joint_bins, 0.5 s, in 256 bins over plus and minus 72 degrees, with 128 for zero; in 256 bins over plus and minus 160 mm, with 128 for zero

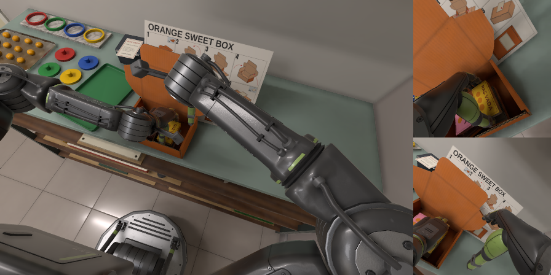R joints 134 42 -118 111 86 -67 69, 496 -162 1089, 1 1 -100, 100 -1 1, 96, tips 15 -13 123, 21 105 124, 4 107 125, -12 107 122, -28 101 104. L joints 90 9 -97 101 50 -83 93, 479 -65 910, 2 -1 -100, -100 6 -2, 83, tips 15 1 124, 21 -96 125, 4 -97 125, -13 -97 122, -28 -93 108. Torso joints 382. Base. Camera 184 -249 1510, 46 7 -89, 28 -96 6

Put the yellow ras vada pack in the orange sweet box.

128 128 128 128 128 128 128 255 128 128 128 128 128 128 128 128 128 128 128 128 128 128 128 127 128 128 128 127 128 128 181 128 128 128 128 128 128 128 128 128 128 128 128 128 128 128 128 128 128 128
